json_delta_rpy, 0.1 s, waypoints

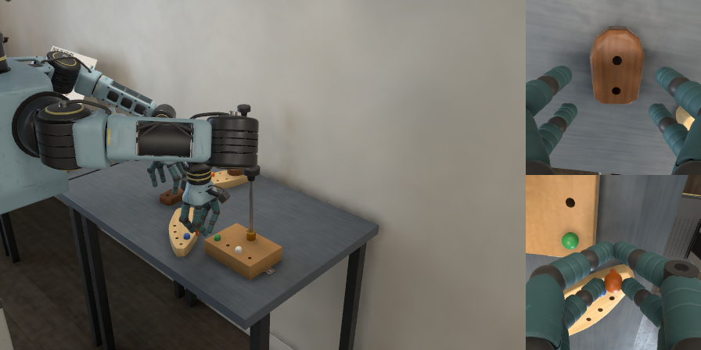R 407 -168 100, 0 -1 -100, -99 -12 0, 0, tips 19 -7 130, 19 7 130, -19 15 131, -19 -15 131. L 544 151 58, 0 0 -100, 17 -99 0, 67, tips 19 41 131, 19 -41 131, -19 -41 131, -19 41 131. Base. Camera -271 -1000 764, 66 61 -44, 68 -73 1

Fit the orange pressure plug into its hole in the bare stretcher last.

{"right": {"position": {"x": 3.8, "y": 38.2, "z": -2.1}, "rotation": {"roll": 0.1, "pitch": 0.2, "yaw": 19.8}, "thumb": {"thumb_x": 0.0, "thumb_y": 1.7, "thumb_z": -1.0}, "index": {"index_x": 0.0, "index_y": -2.7, "index_z": -1.3}, "middle": {"middle_x": 0.0, "middle_y": -6.1, "middle_z": -2.0}, "ring": {"ring_x": 0.0, "ring_y": 5.7, "ring_z": -2.0}}, "left": {"position": {"x": 0.2, "y": -0.5, "z": 0.3}, "rotation": {"roll": -0.1, "pitch": -0.2, "yaw": 0.0}, "grip": 0.59, "thumb": {"thumb_x": 0.0, "thumb_y": 0.2, "thumb_z": 0.0}, "index": {"index_x": 0.0, "index_y": -0.3, "index_z": -0.2}, "middle": {"middle_x": 0.0, "middle_y": -0.3, "middle_z": -0.2}, "ring": {"ring_x": 0.0, "ring_y": 0.5, "ring_z": -0.8}}, "base": {"forward": 0.0, "left": 0.0, "turn_left": -0.1}}
